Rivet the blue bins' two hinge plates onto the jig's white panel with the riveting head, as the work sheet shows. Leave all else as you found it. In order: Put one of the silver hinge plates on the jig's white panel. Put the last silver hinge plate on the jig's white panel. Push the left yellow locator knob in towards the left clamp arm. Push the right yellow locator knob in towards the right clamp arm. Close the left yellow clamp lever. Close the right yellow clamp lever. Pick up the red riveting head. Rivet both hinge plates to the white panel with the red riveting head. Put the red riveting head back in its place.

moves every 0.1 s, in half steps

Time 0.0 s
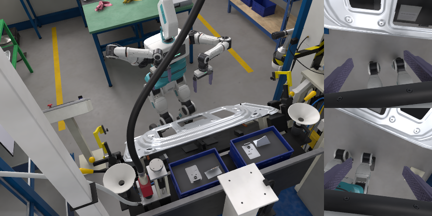C547 R467820604500600500416500446128e392746611 L542840610500600500416500446128e588786668

hold
R500494500 L500494500
R500482500e500482500 L500482500e500482500
R500470500e500468500 L500470500e500468500
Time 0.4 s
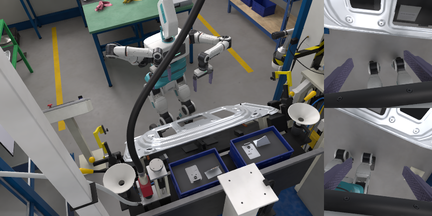C547 R467817603500600500416500446128e392745611 L542837610500600500416500446128e588784668

R500470500e500466498 L500470500e500468500
R500482500e500478498 L500482500e500480500
R500494500
hold
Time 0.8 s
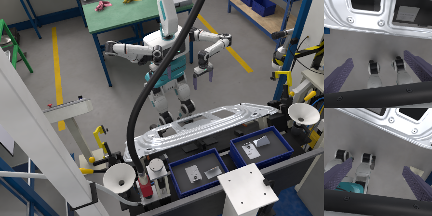C547 R467814604500600500416500446128e392740611 L542834610500600500416500446128e588779668

hold
hold
hold
R502500500500502498500
R506498501501504494500
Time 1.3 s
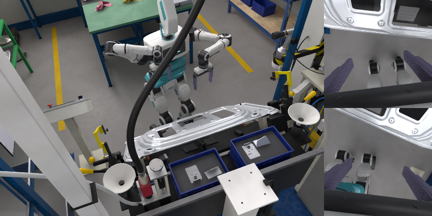C547 R467814604501600500415501447128e392740611 L542834610500600500416500446128e588779668

R513496505505508489500
R521492508508512485500e485506508
R529488509512518479500e477508513
R537482508513522470500e469516512
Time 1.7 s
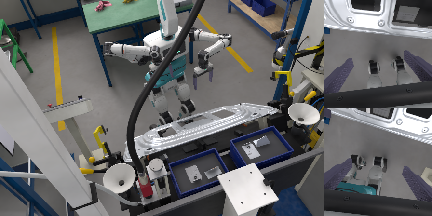C547 R473812605516599506411517457128e389742612 L542834610500600500416500446128e588780668

R543474507516526464500e465524510
R549464506520530460500e459528513
R557450504525532455500e457532513
R563436501529534450500e457540511
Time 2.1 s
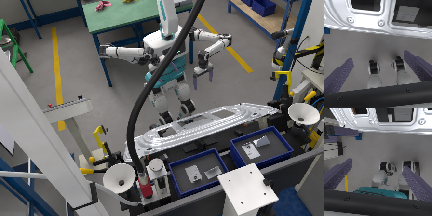C547 R484803606548586514415550483128e380747615 L542834610500600500416500446128e588779668

R564420493532538444500e455548509
R559400485539540439500e455554509
R552384476545540436500e457560507
R542370465551540434500e464568500
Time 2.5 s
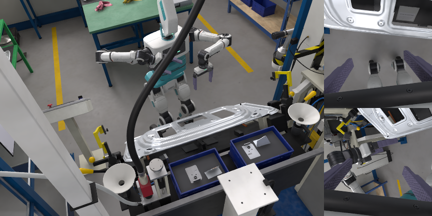C547 R496780602585550515448581527128e370759617 L542834610500600500416500446128e588780668

R529358452557538431500e467576494
R509352439564534428500e475580489
R492354426570530428500e482582484
R476364412576526429500e493586475
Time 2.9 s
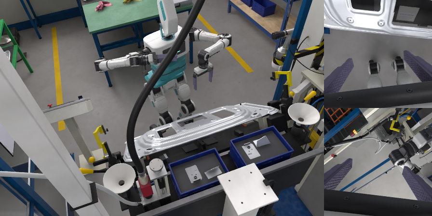C547 R497748588600493502503567574128e365775615 L542834610500600500416500446128e588780668

R465382401583522430500e504584467
R462408394587516434500
R469438391592508439500
R484472391594502445500
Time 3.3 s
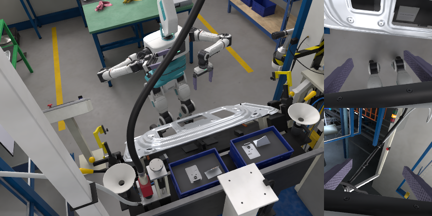C547 R490730565586456474528497596128e368792607 L542834610500600500416500446128e588779668

R506504397597496453500
R534532414596492463500
R563558436594490473500e571528438
R586578462589488486500e576510441
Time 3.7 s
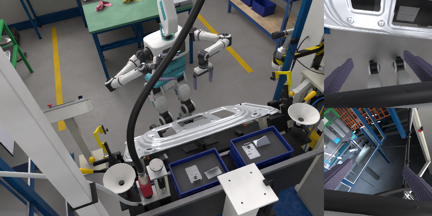C547 R499739548578465448513429569128e381802594 L542834610500600500416500446128e588779668

R597590487581490501500e578494445
R597602507570492514500e579482451
R589604520556496528500e568464460
R571602524541500538500e561454469
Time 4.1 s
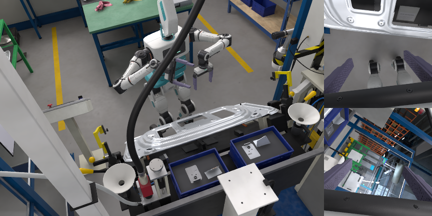C547 R520761550582503443523407528128e398798583 L542833610500600500416500446128e588780668

R549594523527502545500e552444478 Le500496500
R528590517520502550500e545438487
R509580511512504553500e537436492
R493570507508504553500e532438496
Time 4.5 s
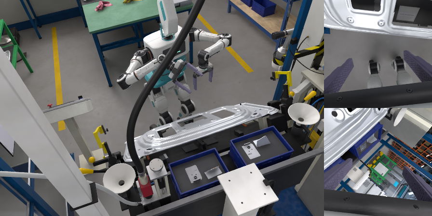C547 R525780553572540444557419515128e408786579 L542833610500600500416500446128e588779668

R476560505506504554500e525434503
R464552502504504552500e519436508
R456540501504504550500e517438512
R450530500503506546500e516440514
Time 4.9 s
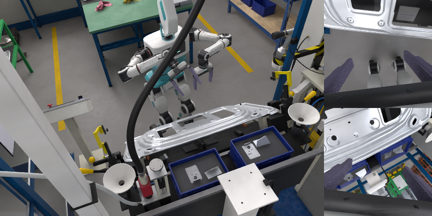C547 R517791553549566443584447511128e412772581 L542834610500600500416500446128e588779668

R444522500503508544500e512444517
R442514503503508540500e510446519
R440506503504508538500e508450519
R442500503504506534500e506456519
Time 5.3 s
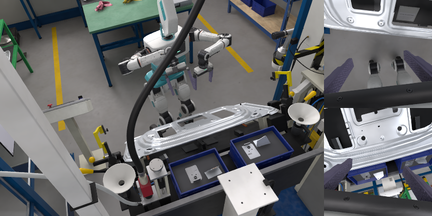C547 R504793554524578443596474505128e415760585 L542833610500600500416500446128e588779668

R446498502503506530500e504460520
R448494504503508526500e504464520
R454490505504508522500e502468518
R460492505504506520500e502474516
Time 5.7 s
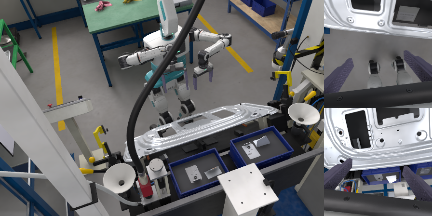C547 R493792555507583444600492500128e415752589 L542834610500600500416500446128e588779668

R466492504502504516500e502480514
R474494505501504512500e501486510
R482494504503504508500e501488508
R490496501
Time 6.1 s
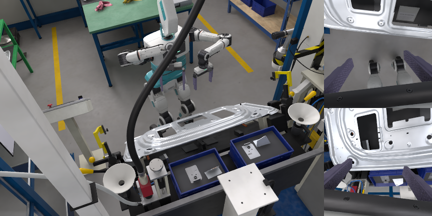C547 R488790555499584446600500497128e415749591 L542834610500600500416500446128e588779668

hold
hold
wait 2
L496500500500498502500
L488502499499496506500
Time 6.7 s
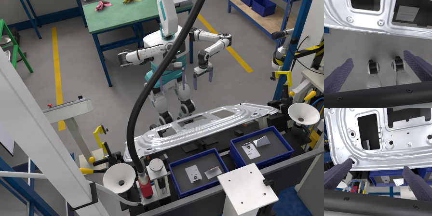C547 R488790555499584446600500497128e415748592 L541834610499600500416499445128e588779668

L480502500499492510500e502498504
L472502501500490514500e502496504
L464502500500486518500e505492507
R500500500 L454500499501482522500e505492507
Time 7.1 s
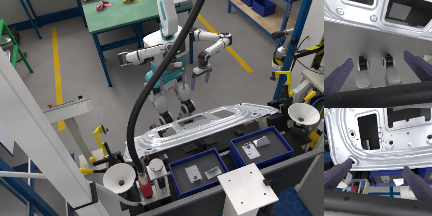C547 R488790555499584446600499497128e415748592 L534834610487599499423489438128e589779669

L445498498501476528500e507492511
L437494499502472532500e507492511
L433486498504468536500e510496513
L429478496509462541500e510494515
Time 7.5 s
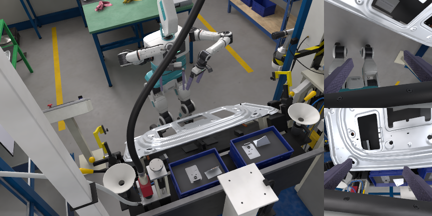C547 R488790555499584446600499497128e415748592 L520832609464593496444474422128e590777671

L425472492511458545500e510492515
L426462488515454547500e512492519
L429452482520448552500e512492519
L437442473524442556500e512492521
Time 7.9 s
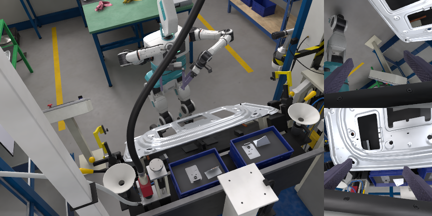C547 R488790555499584446600499497128e415748592 L504823606435575487487473405128e592775674

L448434464529438557500e513492523
L462428452533434561500e513490525
L481424440536432564500e515492526
L504426429540428568500e515494526
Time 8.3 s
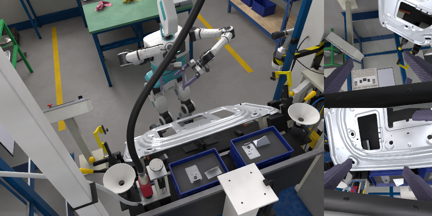C547 R488790555499584446600499497128e415748592 L497807595419546465542506410128e595772679

L529430420544426571500e513494527
L555440415547424573500e513496527
L583454412549420573500
L611470415547418575500
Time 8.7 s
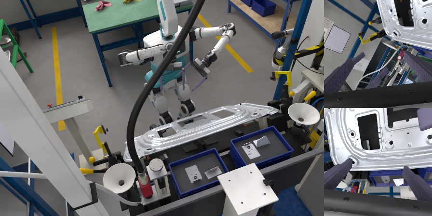C547 R488790555499584446600499497128e415748592 L512795576432522431564564458128e597770685

L631486427547418577500
L625492448545420579500
L590482476542426582500
L566476496540432584500
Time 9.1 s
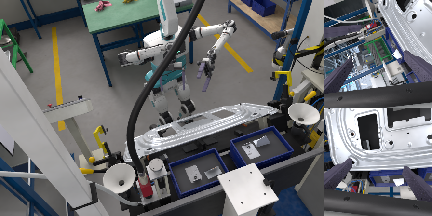C547 R488790555499584446600500497128e415748592 L535792567468519407518597513128e599766690

L581478505534430587500e492466517
L618490509528422587500e498478520
L643502518522418588500e507494523
L647514534518416587500e509502523
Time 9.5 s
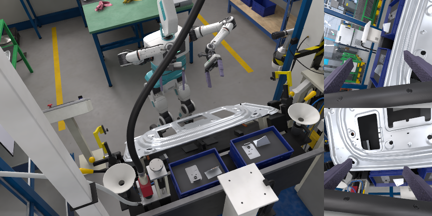C547 R488790555499584446600499497128e415748592 L562791570508530405443579520128e598762695

L634524549513418581500e508502521
L618534565510420573500e506502519
L599538577510422567500e506502519
L582540585509426559500e506502517
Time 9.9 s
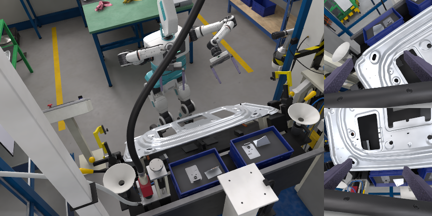C547 R488790555499584446600500497128e415749592 L586799586538551423409535478128e600763700

L566538587508430553500e506502515
L552536589507434547500e504502514
L540534588509438539500
L530528585508444533500
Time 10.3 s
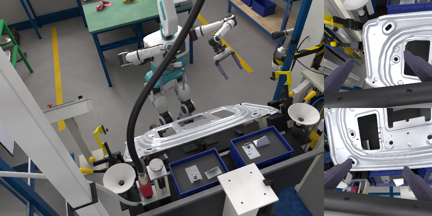C547 R488790555499584446600500497128e415749592 L596807605549570448423508437128e602764704

L521522578507450527500
L514518571507456523500
L509514561508462519500
L506510554508468515500
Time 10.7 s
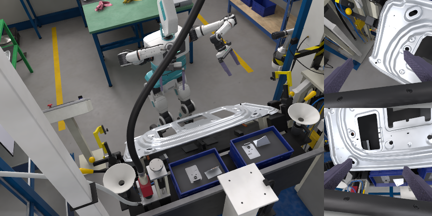C547 R488790555499584446600499497128e415748592 L599811621550581468446500416128e602764707

L503506544505474511500
L502504532503482508500
L502504520502488504500
L501502510502494502500
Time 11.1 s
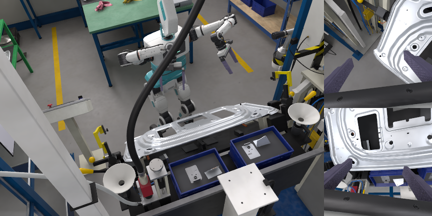C547 R488790555499584446600499497128e415748592 L599811627549584476457500410128e603764708

hold
hold
hold
B501500498
B505500492
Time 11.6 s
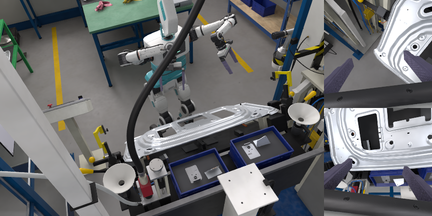C547 R487790555498584446600499496128e415748592 L599811626549584476456500410128e603764708

B511500481
B518500469
R498502496 L500502496 B524499459
B529498450
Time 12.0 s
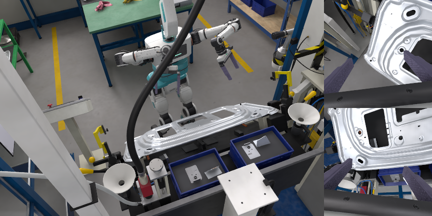C547 R477790547493584446599500486128e409749591 L596811606546584471447500415128e607764691

B534498441
L498500498 B538498434
B541498429
R498502500 B543497426
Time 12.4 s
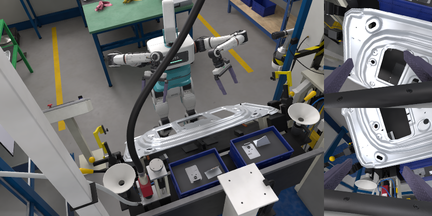C547 R454790534482584449594499466128e397749591 L582812568539584462431500428128e610764650

R498500500500502502500 B545497423
R498500500 B545497422
R500500500500500500500 L500500498 B544497424
B542497427
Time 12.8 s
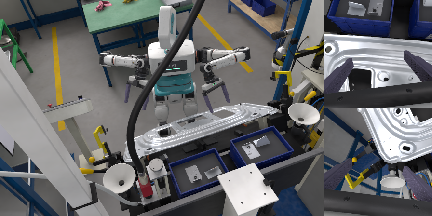C547 R425790526470584455583500444128e383748594 L557812528529584454416500446128e604764601

B539497431
B536497437
B532498445
R500500500 B527499454
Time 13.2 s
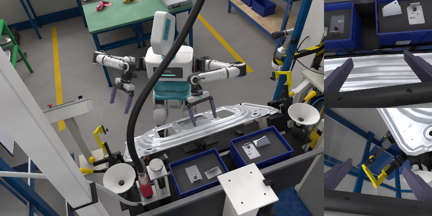C547 R401790524462584461572500430128e372749599 L531812502521584450407500462128e590764563

L502500502 B521500464
B515500474
R502498502 L502498504 B508500485
R504498500 L504498504
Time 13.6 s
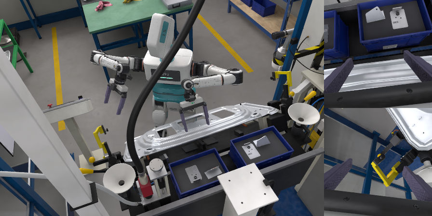C547 R392790525460584464567500425128e368749602 L521812494517584448405500469128e582764548

hold
hold
hold
L498500498
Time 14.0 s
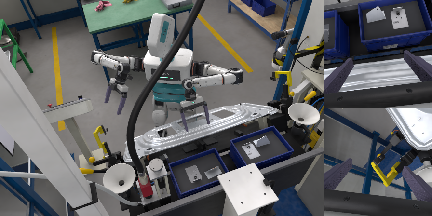C547 R393790525459584464567500425128e369748602 L522811494517584448405500469128e583764548

hold
hold
L498506480498500498494
L493514457496500498482
L491522435494500499500
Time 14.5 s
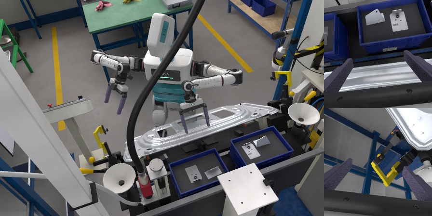C547 R393790525459584464567500425128e369748602 L521813489518583447405500469122e581765547

L487528421492500497475
L486528413490500497500e467512476
L486530409488500497487e463510476
L485530407488500497500
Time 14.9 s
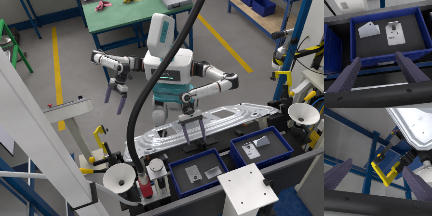C547 R393790525459584464567500425128e369748602 L519819471520579442405500468084e574768541

L485530407490500497488
L487528407490500497500
L486528409488500497489
L486528411488500497500e449522478
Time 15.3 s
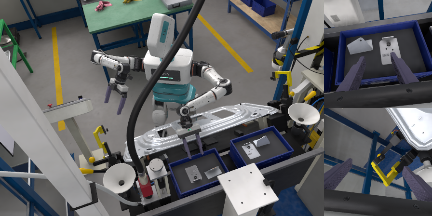C547 R393790525459584464567500425128e369748602 L516826451522574437406500467061e563773535

L487526417490500497495e450522482
L489518435492502497500e458518487
L493514455492502499500
L495506476
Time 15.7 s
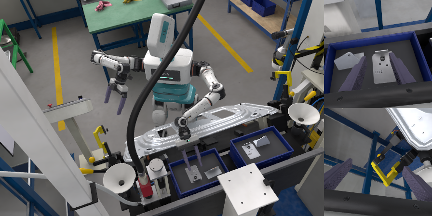C547 R393790525459584464567500425128e369748602 L513830436524570433405501467056e554777532

hold
hold
hold
L502514486
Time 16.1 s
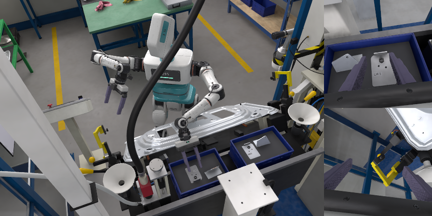C547 R393790525459584464567500425128e369748602 L513831436523569432405500468056e553778531

L505528471
L506534465
L504530465
L505528471
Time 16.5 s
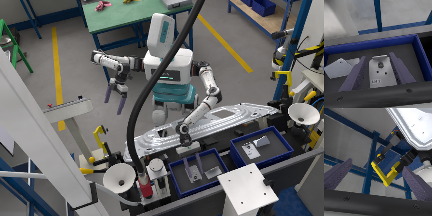C547 R393790525459584464567500425128e369748602 L514837428523570432405500467056e549783530

L505526475
L507524477
L508520479
L505510487
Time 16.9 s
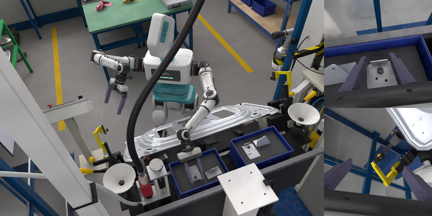C547 R393790525459584464567500425128e369748602 L516842423523570432405500468056e545787529

hold
L500500500
L502500500500500500460
L500500500500500500460
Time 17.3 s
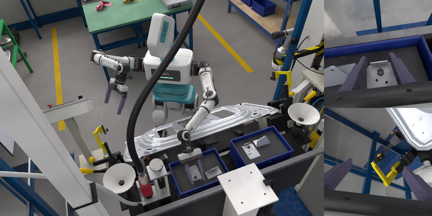C547 R393790525459584464567500425128e369748602 L516843423523569432405500468056e545787529

L500500500500500500460
hold
L500500500500500500460
L500500500500500500490
L500500500500500500490
L500500500500500500490
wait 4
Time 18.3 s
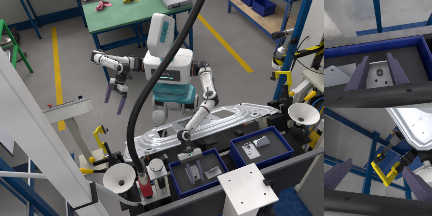C547 R393790525459584464567500425128e369748602 L516843423523569432405500468043e545787529

L498478504
L497454508
L498434514e511460505
L499428524e519454508
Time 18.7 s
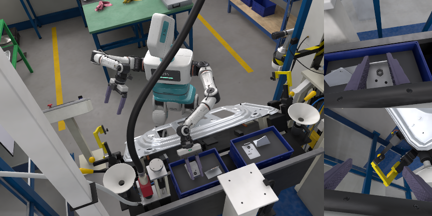C547 R393790525459584464567500425128e369748602 L516832425523569431405500468043e546783530

L501434548e542454513
L506448570e560458517
L512464585e569464522
L513474593502500500500
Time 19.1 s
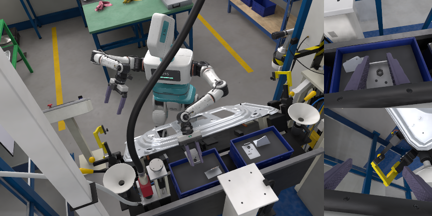C547 R393790525459584464567500425128e369748602 L517822441523569431405500468043e559773534

L513480597
L513478597
L513478597e547478527
L515480597e541478527
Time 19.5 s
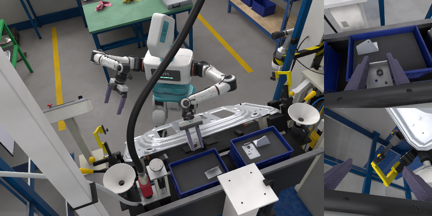C547 R393790525460584464567500425128e369748602 L520817462523569431405500469043e572769540

L515480597e541484527
L513480597e535486526
L513480595e531486525
L512480587e525486521
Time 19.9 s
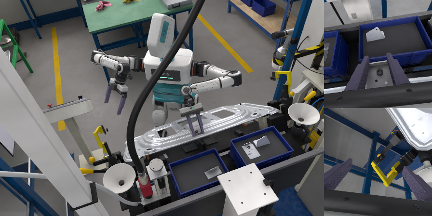C547 R393790525459584464567500425128e369748602 L523812483522569431405500469043e580766546

L510486569
L507492547
L503496524
L499498508
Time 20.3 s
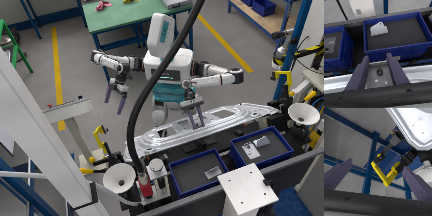C547 R393790525459584464567500425128e369748602 L524810492523569432405500468043e583764548

hold
hold
hold
B500500505
B500500512
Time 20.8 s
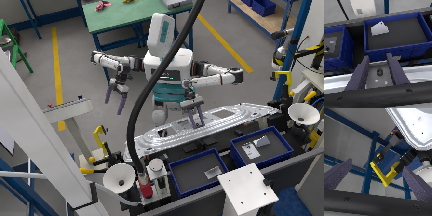C547 R394790524460584463567500426128e369748601 L525810493524569432406500467043e583764549

B500500521
R502500500 L502500500 B499500530
B499500538
R502500500 L502500502 B500500545
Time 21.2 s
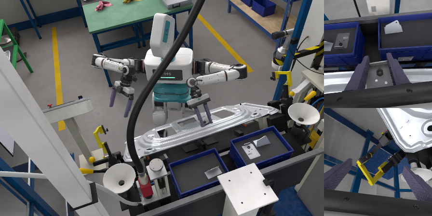C547 R405790516464584459574500433128e372748592 L539810498530569435409500458043e590764558

B500500552
R502500498 L502500500 B500500559
B499500564
B499500569
